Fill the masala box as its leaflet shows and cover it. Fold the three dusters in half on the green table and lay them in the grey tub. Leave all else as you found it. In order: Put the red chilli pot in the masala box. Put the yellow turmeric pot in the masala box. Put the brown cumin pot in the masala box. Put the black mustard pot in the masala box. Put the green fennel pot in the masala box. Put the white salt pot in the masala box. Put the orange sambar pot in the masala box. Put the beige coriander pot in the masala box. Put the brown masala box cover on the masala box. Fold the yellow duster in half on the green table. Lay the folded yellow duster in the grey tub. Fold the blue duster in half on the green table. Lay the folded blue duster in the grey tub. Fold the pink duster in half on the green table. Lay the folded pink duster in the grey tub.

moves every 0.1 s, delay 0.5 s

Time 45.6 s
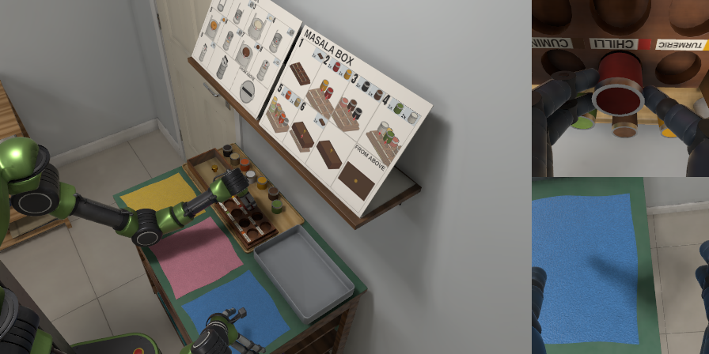C547 R486803381548582532555500417126t500425646i512574647m488574647e401810343 L483819518529594516452500588034t500526645i512475646m488474646e398796467

L500506500
L499504500
hold
L499499500
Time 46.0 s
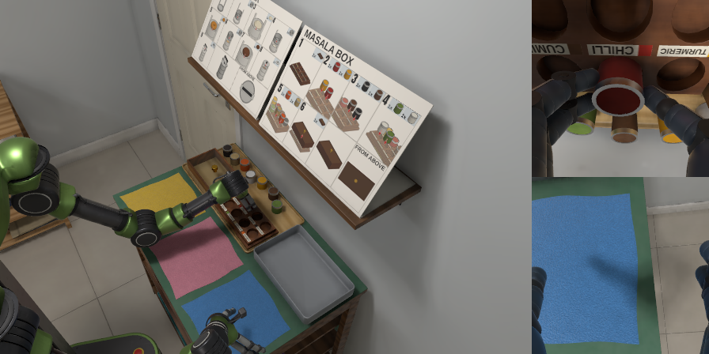C547 R486803381548582532555500417126t500425646i512574647m488574647e401810343 L483821518530594516452500588034t500526645i512475646m488474646e397796467

hold
hold
hold
hold
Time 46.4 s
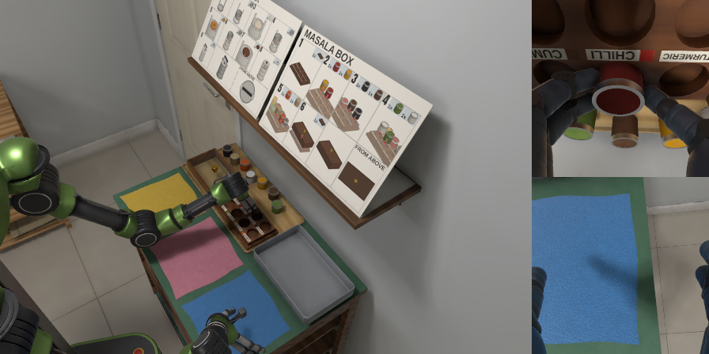C547 R486803381548582532555500417126t500425646i512574647m488574647e401810343 L483823518530594516452500588034t500526645i512475646m488475646e397797467

hold
Lt500489497i500509497
Lt500495499i500504499m500504499
Lt500501500i500499500m500499500
L499499499t500502500i500498500m500498500
Lt500503500i500497500m500497500
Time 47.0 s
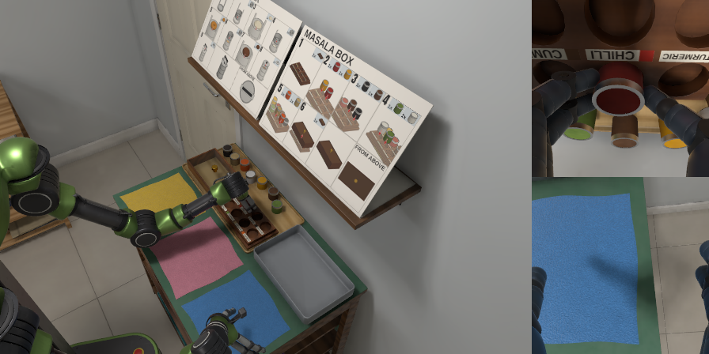C547 R486803381548582532555500417126t500425646i512574647m488574647e401810343 L483823518530594516452500588034t500526645i512475646m488474646e397797467

Lt500503500i500497500m500497500
hold
Lt500502500i500498500m500498500
hold
Lt500501500
Lt500501500
L499498500
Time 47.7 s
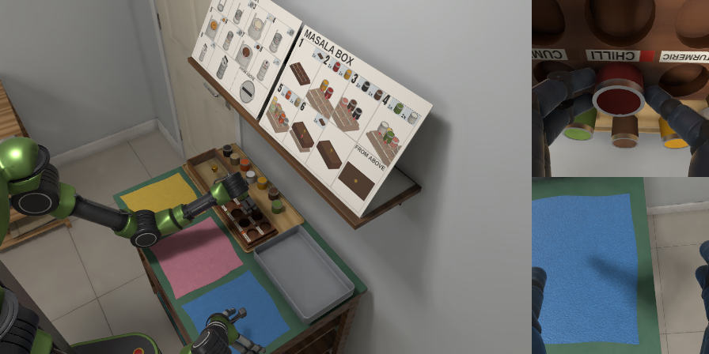C547 R486803381548582532555500417126t500425646i512574647m488574647e401810343 L483823518530594516452500588042t500530645i512471646m488471646e397797467

L499495500
L499491500
L499487500
L499483500
L499480499
L499482499
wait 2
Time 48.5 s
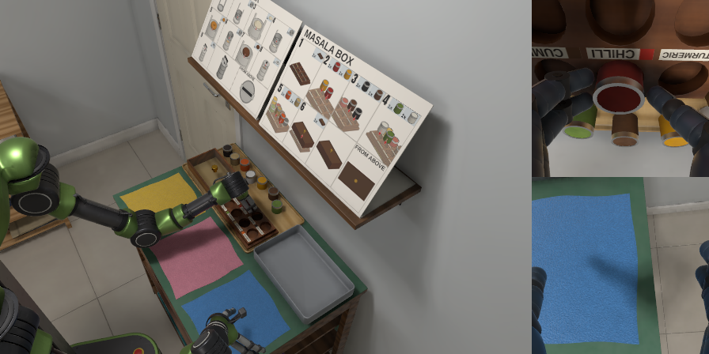C547 R486803381548582532555500417126t500425646i512574647m488574647e401810343 L483822518530594516452500588045t500532645i512470646m488470646e397796467

hold
hold
L500498505500504500500
L502498510500507501500
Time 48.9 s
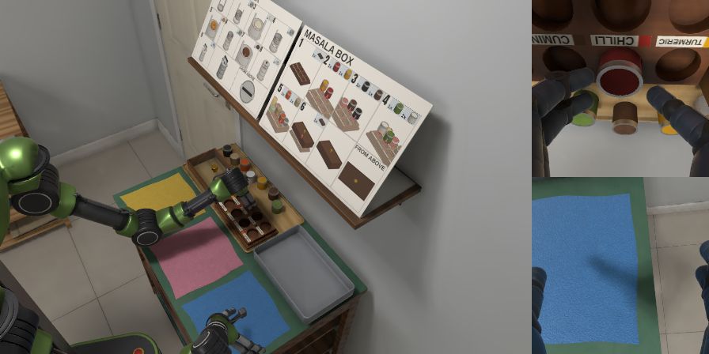C547 R486803381548582532555500417126t500425646i512574647m488574647e401810343 L483817518530594516452500588045t500532645i512470646m488470646e398795468

L505497518500513501500
L508496523500517501500
L510496528500520502500
L510496530500521502500
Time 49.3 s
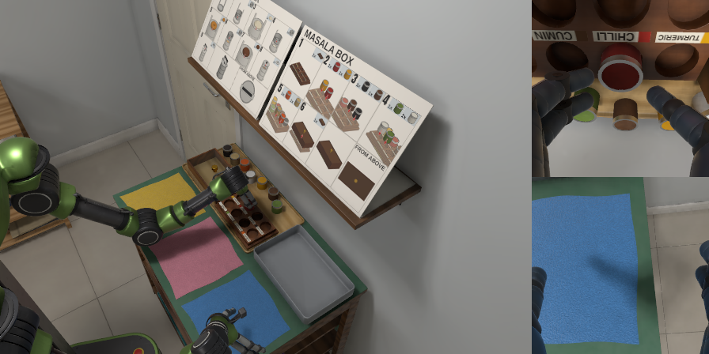C547 R486803381548582532555500417126t500425646i512574647m488574647e401810343 L483816518530594516452500588045t500532645i512470646m488469646e398795468

L511495530500522502500
L510495530500522501500
L510495530500522501500
L510495530501522501500
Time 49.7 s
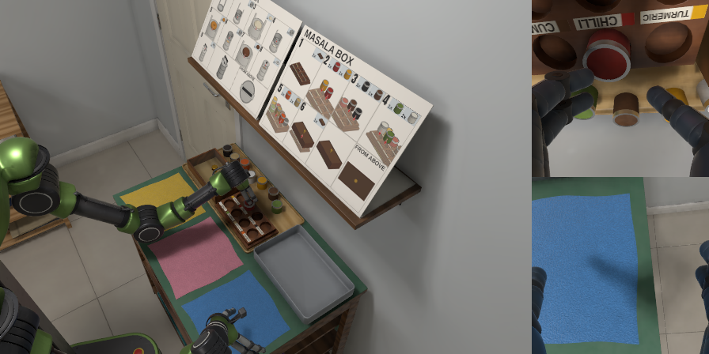C547 R486803381548582532555500417126t500425646i512574647m488574647e401810343 L485815523531594512465500594045t500532645i512470646m488469646e399794470

L510495530501522501500
L511495530501522501500
L510497528500522501500
L509499526500520501500
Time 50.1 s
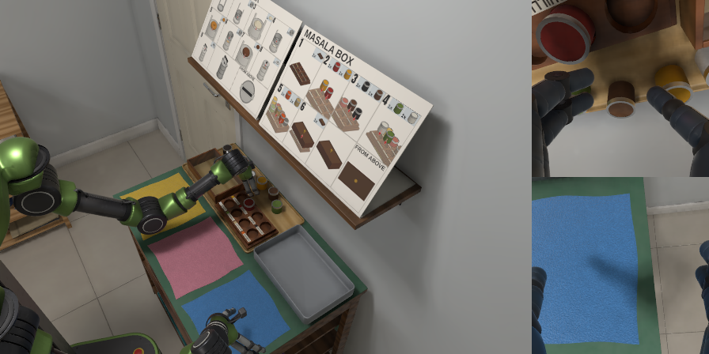C547 R486803381548582532555500417126t500425646i512574647m488574647e401810343 L489814533530595504488500599045t500532645i512470646m488469646e400790476

L508506523500516501500
L507511521
L505515516500505500500
L503515511
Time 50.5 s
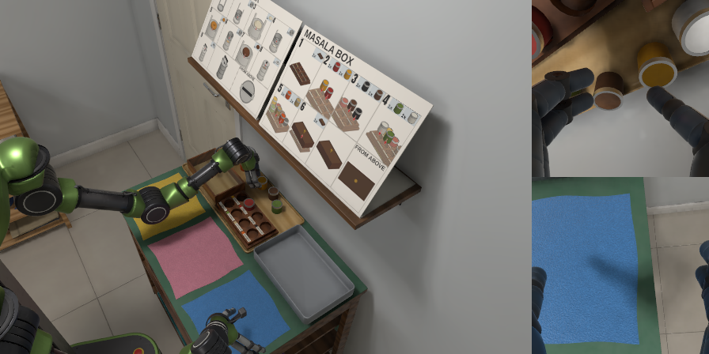C547 R486803381548582532555500417126t500425646i512574647m488574647e401810343 L492813542528596497512499599045t500532645i512470646m488469646e402785483

L502510506
L501505502
hold
hold
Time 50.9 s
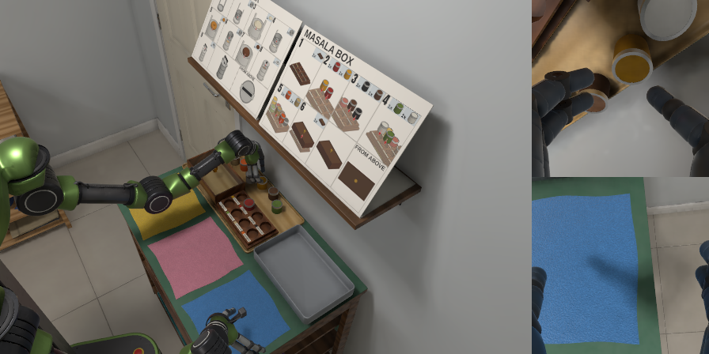C547 R486803381548582532555500417126t500425646i512574647m488574647e401810343 L495815550526596492528500596045t500532645i512470646m488469646e404779490

hold
hold
L499501499
L499504499
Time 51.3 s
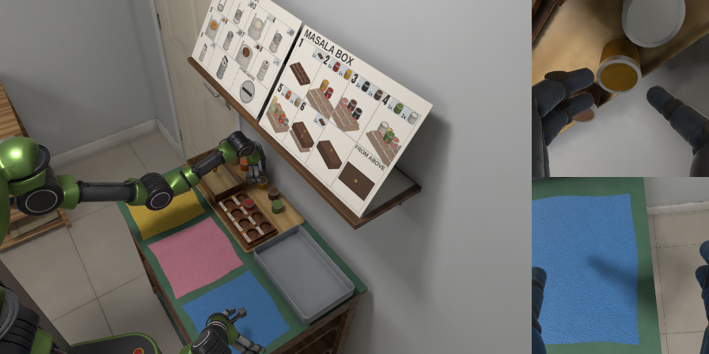C547 R486803381548582532555500417126t500425646i512574647m488574647e401810343 L496819552526596492529500596045t500532645i512470646m488469646e405776492

L498506499
L498507499
L498507499
L499506499
L499506499
L499506499
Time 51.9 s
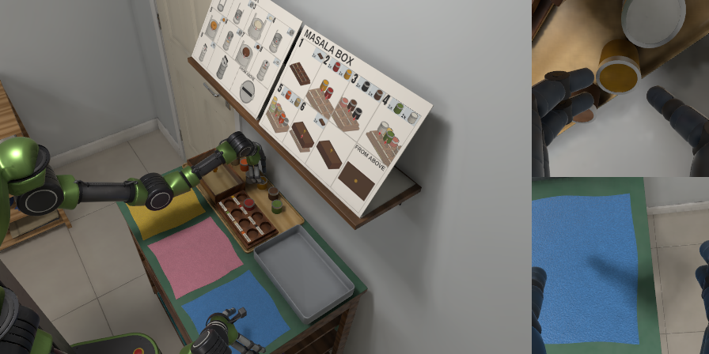C547 R486803381548582532555500417126t500425646i512574647m488574647e401810343 L496819552526596492529500596045t500532645i512470646m488469646e405776491

L499507498
L499507498
L499506498
hold
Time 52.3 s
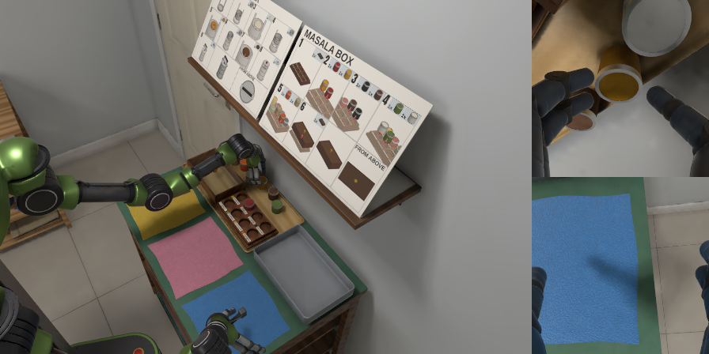C547 R486803381548582532555500417126t500425646i512574647m488574647e401810343 L496822552526596492529500596045t500532645i512470646m488469646e404777491

L499501499
hold
hold
Lt500495500i500505500m500506500
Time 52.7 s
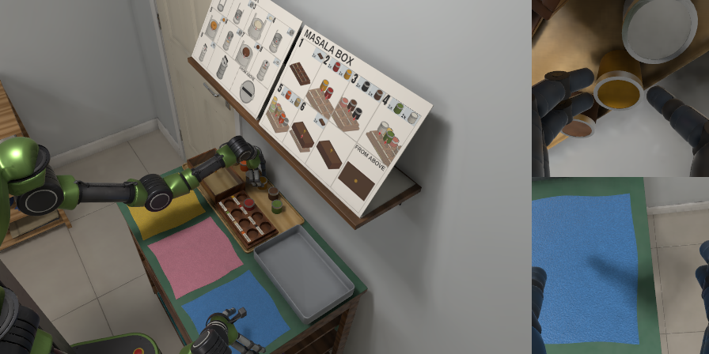C547 R486803381548582532555500417126t500425646i512574647m488574647e401810343 L496825552526596492529500596045t500532645i512470646m488469646e404777491

Lt500498500i500500501m500501500
Lt500496500i500503500m500503500
Lt500496500i500504500m500504500
Li500505500m500505500
Lt500501500i500505500m500500501
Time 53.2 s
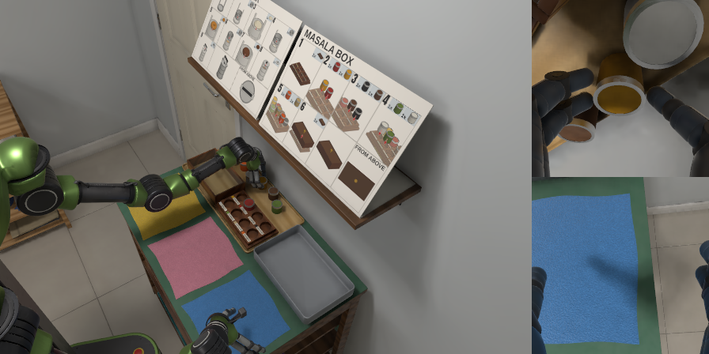C547 R486803381548582532555500417126t500425646i512574647m488574647e401810343 L496826552526596492529500596045t500532645i512470646m488469646e404778491

Lt500496499i500502499m500502499
Lt500491497i500505498m500506498
Lt500485496i500508497m500510497
Li500509498
Lt500488497i500510498
Lm500510498
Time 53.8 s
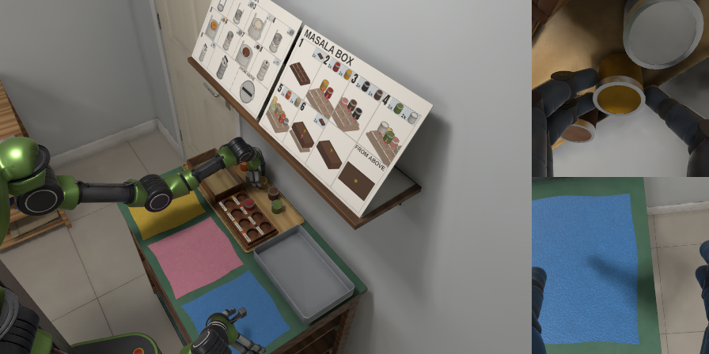C547 R486803381548582532555500417126t500425646i512574647m488574647e401810343 L496826552526596492529500596037t500528645i512474647m488474647e404778491

hold
hold
hold
hold
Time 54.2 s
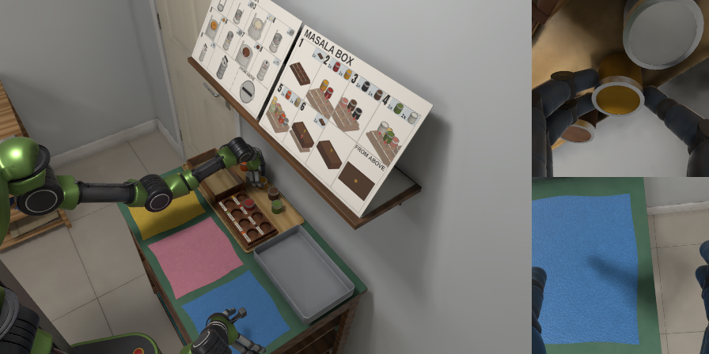C547 R486803381548582532555500417126t500425646i512574647m488574647e401810343 L496826552526596492529500596034t500525645i512474646m488474646e404778491

L499494499
L499489499
L499481499
L499475499
L498467498
L496462496
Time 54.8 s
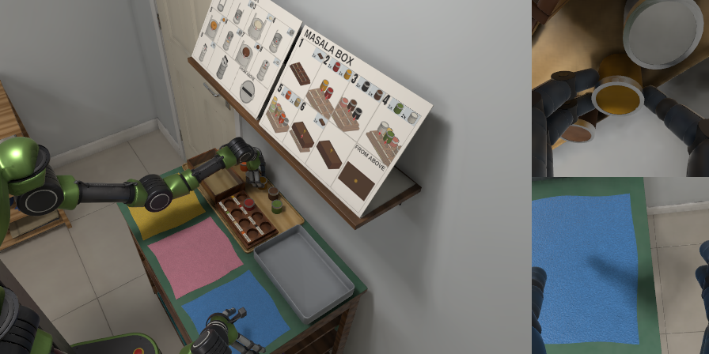C547 R486803381548582532555500417126t500425646i512574647m488574647e401810343 L496826552526596492529500596034t500525645i512474647m488474647e404778491

L489465489500501500500
L481472481500503500500
L474483474500505500500
L470491470500505500500
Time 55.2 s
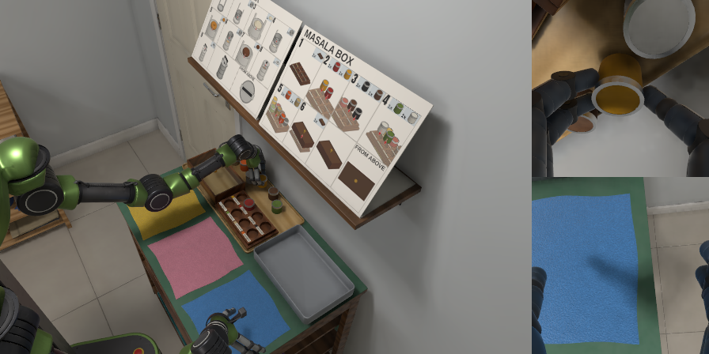C547 R486803381548582532555500417126t500425646i512574647m488574647e401810343 L496822552526596492529500596034t500525645i512474647m488474647e404777491

L468496468500506500500
L468499468499506500500
L468502468499506500500
L469505470499506501500
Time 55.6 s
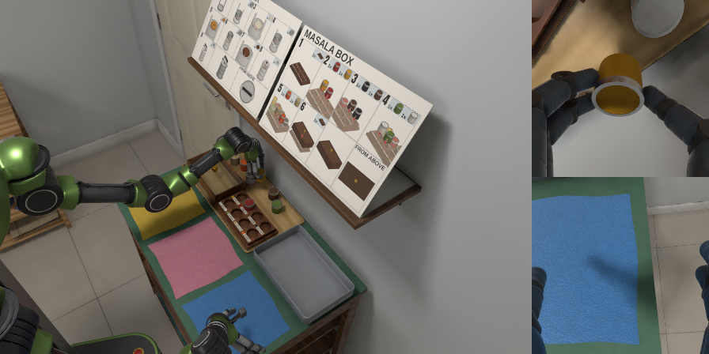C547 R486803381548582532555500417126t500425646i512574647m488574647e401810343 L493811549526596492530500596034t500525645i512474647m488474647e403779490

L475511476
L483517484
L491519491500501500500
L496518496
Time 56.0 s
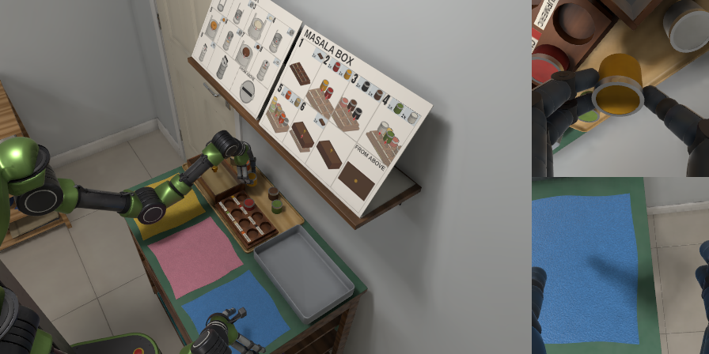C547 R486803381548582532555500417126t500425646i512574647m488574647e401810343 L484809540526596491535499594034t500525645i512474647m488474647e397789485

L498511498
hold
L499501499
hold
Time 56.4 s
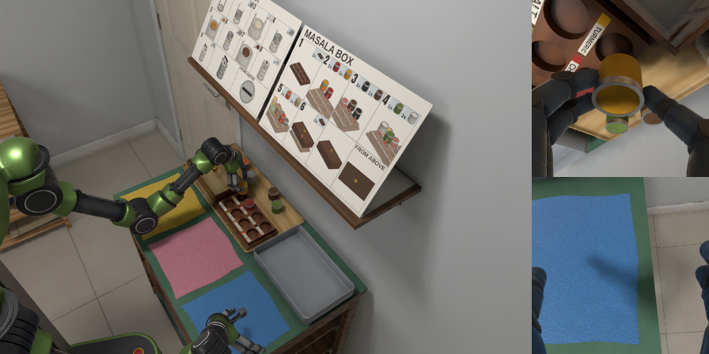C547 R486803381548582532555500417126t500425646i512574647m488574647e401810343 L476812532525596489540500592034t500525645i512474647m488474647e390797480

hold
L499500500
L499503500
L499505500
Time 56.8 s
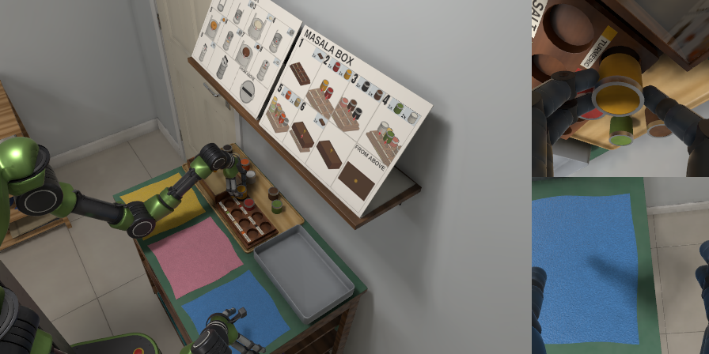C547 R486803381548582532555500417126t500425646i512574647m488574647e401810343 L476817531525596489540500592034t500525645i512474647m488474647e388799478

L499506499
L499507499
L499507499
L499507499
L499507499
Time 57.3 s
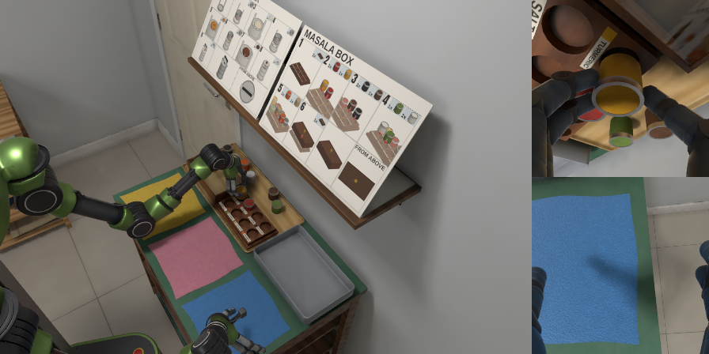C547 R486803381548582532555500417126t500425646i512574647m488574647e401810343 L476817531525596489540500592034t500525645i512474647m488474647e388799478

L499507500
L500507500
L500506500
L499505499
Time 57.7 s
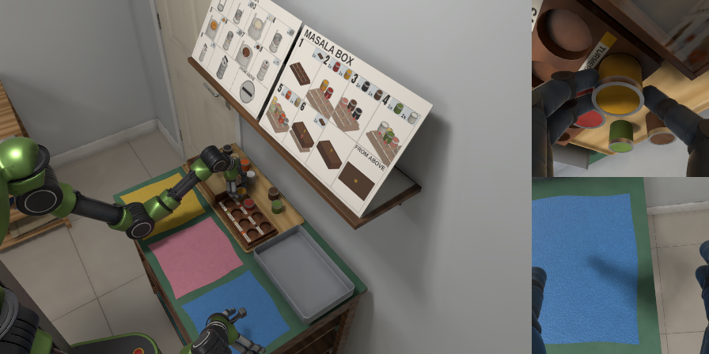C547 R486803381548582532555500417126t500425646i512574647m488574647e401810343 L476820531525596489540500592034t500525645i512474647m488474647e387800478

L499504499
hold
L499499499
hold
